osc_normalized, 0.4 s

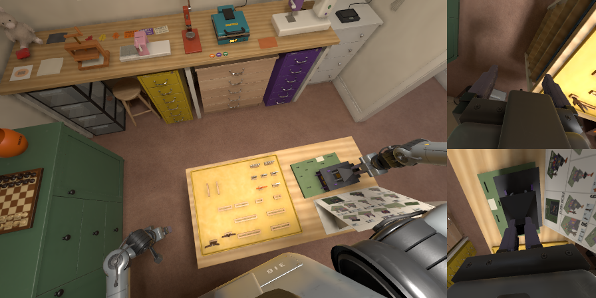R 137 -715 242, 1 0 -100, -99 12 0, 17. L 241 300 158, 0 0 -100, 7 -100 0, 93. Base. Head -23 69. Camera 212 -22 1051, 33 -14 -93, -39 -92 0

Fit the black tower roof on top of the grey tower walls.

[0.002, 0.003, -0.023, 0.000, 0.000, 0.000, 1.00, 0.000, 0.000, 0.000, 0.000, 0.000, 0.000, -0.99, 0.000, 0.000, 0.000, 0.000, 0.000]
